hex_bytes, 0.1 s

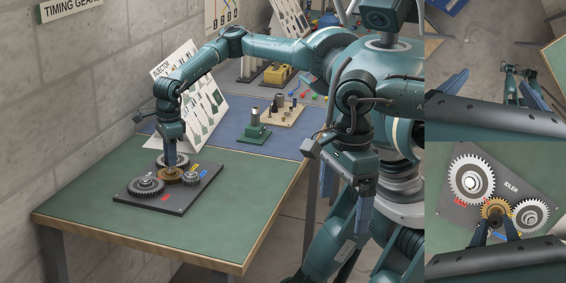R -120 706 1396, 1 100 -1, -37 1 93, 33. L 223 501 806, 0 100 0, -29 0 96, 110. Base. Camera 789, 0 42 91, 100 0 0

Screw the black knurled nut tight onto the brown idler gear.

80180D80A7F37FA7FFFF0800800800800800800000800800800
